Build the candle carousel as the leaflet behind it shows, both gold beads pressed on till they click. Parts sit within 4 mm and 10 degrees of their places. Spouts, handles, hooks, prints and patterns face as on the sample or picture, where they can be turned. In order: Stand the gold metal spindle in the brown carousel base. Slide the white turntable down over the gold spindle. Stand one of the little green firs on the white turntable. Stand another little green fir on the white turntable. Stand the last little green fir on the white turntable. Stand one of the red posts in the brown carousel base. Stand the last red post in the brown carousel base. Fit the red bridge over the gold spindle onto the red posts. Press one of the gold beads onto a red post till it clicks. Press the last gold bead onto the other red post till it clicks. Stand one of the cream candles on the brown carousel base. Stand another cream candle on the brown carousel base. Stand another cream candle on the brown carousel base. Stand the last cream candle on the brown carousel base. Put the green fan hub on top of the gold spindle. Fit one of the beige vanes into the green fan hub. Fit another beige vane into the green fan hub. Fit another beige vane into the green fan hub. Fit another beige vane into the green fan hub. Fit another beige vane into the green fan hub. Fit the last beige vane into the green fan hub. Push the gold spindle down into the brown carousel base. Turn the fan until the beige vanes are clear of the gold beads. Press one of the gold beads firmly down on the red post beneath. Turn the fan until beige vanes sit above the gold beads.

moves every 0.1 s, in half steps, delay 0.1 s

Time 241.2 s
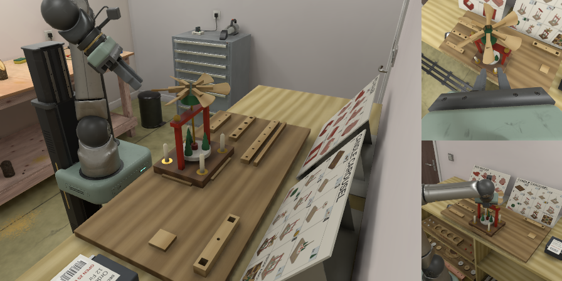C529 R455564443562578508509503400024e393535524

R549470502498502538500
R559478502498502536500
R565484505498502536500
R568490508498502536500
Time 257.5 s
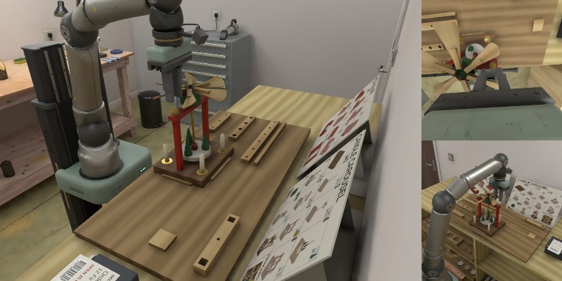C529 R477572430501600503451503413023e408538482

R500540500
R500530500
R500516500
hold
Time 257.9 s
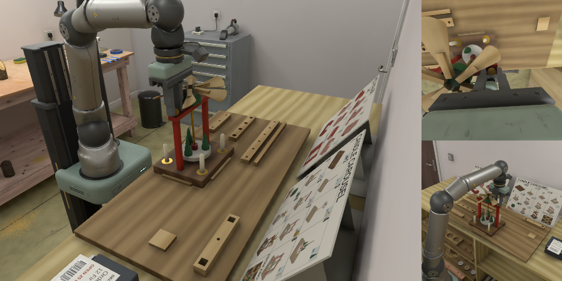C529 R477580430501600503451503413023e406537484

hold
R500500500500500500477
hold
hold
hold
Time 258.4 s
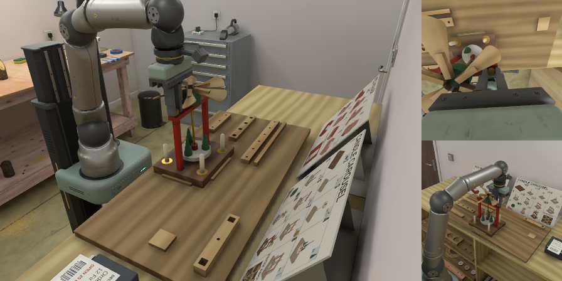C529 R477580430501600503451503413017e406537485

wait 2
R502498501
hold
R501498503
R502498505
R504498506
